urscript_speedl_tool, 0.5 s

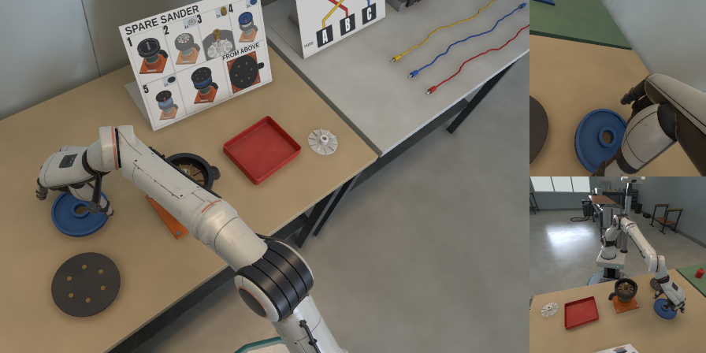R -310 1030 484, 0 100 -3, -98 1 19, 100, tips 22 -16 175, 21 149 176, 8 63 108, -15 57 97, -31 55 90. Camera 1093, 13 86 50, 99 -15 0

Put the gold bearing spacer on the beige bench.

speedl(in_tool([-0.001, -0.007, -0.014, -0.03, -0.01, -0.03]), a=5)
rq_move(96)
set_thumb([0.000, 0.029, 0.004])
set_index([0.000, -0.016, 0.004])
set_middle([-0.001, -0.003, -0.004])
set_ring([0.002, 0.001, -0.004])
set_little([0.001, 0.001, -0.009])
